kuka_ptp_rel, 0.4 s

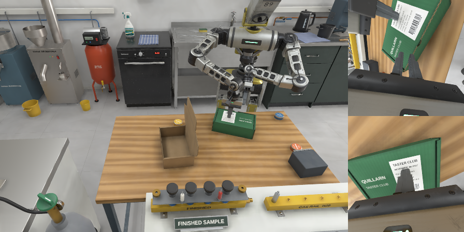R joints 81 21 -101 86 81 -74 71, 466 -64 101, 4 0 -100, -6 -100 0, 0. L joints 59 17 -97 126 16 -104 17, 355 10 134, 65 -2 -76, -75 -10 -65, 14. Torso joints 479. Base. Camera 1552 -125 883, -77 -20 -61, -26 97 1

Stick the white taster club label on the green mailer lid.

R: PTP_REL {A1 -0.90, A2 1.50, A3 -0.82, A4 5.65, A5 -2.40, A6 0.39, A7 4.67}
R: GRIP(1.1)
L: PTP_REL {A1 1.06, A2 17.20, A3 16.06, A4 3.58, A5 23.17, A6 7.10, A7 -4.55}
